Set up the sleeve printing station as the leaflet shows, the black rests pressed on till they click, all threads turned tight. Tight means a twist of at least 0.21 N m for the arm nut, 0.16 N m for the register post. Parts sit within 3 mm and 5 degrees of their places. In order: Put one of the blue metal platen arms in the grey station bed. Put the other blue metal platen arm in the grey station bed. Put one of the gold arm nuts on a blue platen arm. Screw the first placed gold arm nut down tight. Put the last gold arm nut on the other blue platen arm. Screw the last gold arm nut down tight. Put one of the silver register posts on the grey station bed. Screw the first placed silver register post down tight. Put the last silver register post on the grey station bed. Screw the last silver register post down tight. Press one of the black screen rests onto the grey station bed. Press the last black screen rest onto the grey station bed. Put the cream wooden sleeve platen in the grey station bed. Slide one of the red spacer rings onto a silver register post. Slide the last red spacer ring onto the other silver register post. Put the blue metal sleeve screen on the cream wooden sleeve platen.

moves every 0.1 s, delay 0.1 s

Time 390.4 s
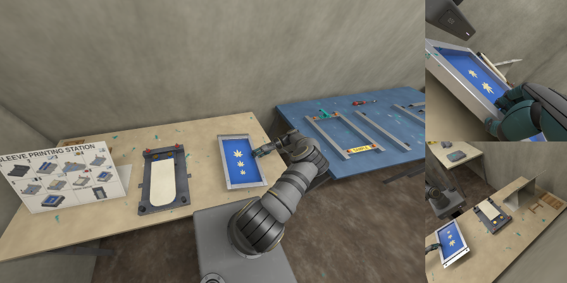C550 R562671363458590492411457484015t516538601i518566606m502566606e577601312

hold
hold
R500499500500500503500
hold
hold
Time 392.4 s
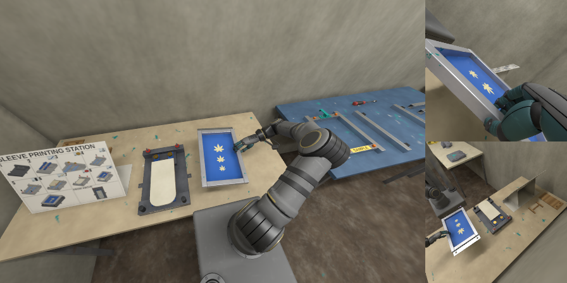C550 R532650357461591489410460483015t517538601i517566606m502566606e569575305

R454482491
R454485492499499501500
R453488491499499500500
R451492491499498500500
R451495491
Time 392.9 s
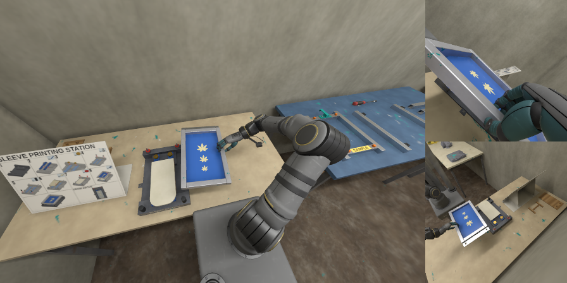C550 R508643352464592487409462481015t517538601i517566606m502565606e559566303

R451499491499499500500
R452502491499499500500
R452505491499499500500
R453507491500499500500
R454510491500499500500
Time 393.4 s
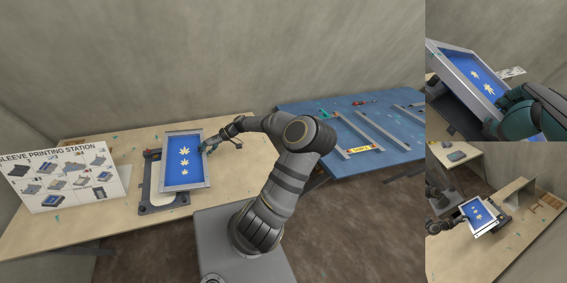C550 R488644349466593485409464480015t517538601i517566606m502565606e554565306

R455511491500499500500
R458512492499499500500
R462512493
R467511494499499501500
R472510495500499501500
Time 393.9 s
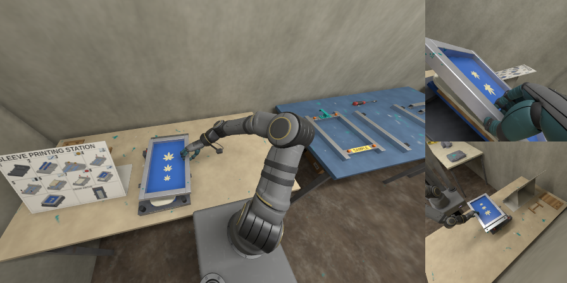C550 R468650345469594484408466479015t517538601i517566606m502565606e547568313

R479511496
R486512497
R493511499
R497508500
R500504500
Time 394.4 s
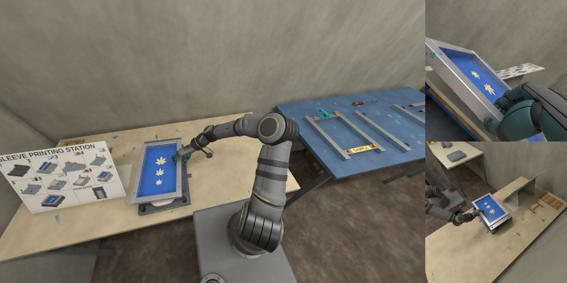C550 R459656343470594484408467478015t518538601i517566606m502565606e543572318

hold
hold
hold
hold
hold
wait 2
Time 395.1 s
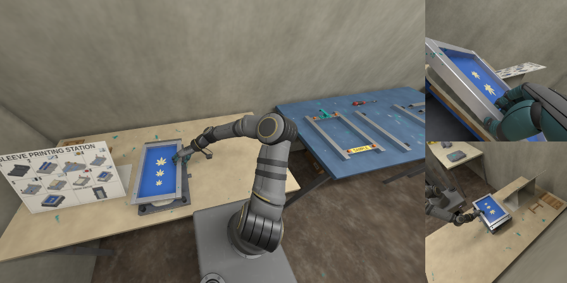C550 R459657343470594484408467478015t518538602i517566606m502565606e543573319

R501498500
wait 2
R501498501500498501500
R501499501500497500500
R501500501500496500500
R501501500500496501500
R501501500500496501500
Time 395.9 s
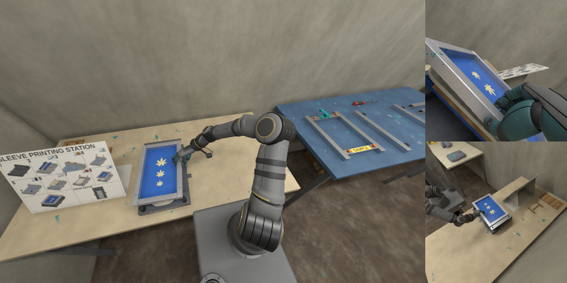C550 R459658343472595483409468474015t518538602i517566606m502565606e541574319

R501501500500496501500
R501501501
R501503501
R501506500
R501509500499500502500
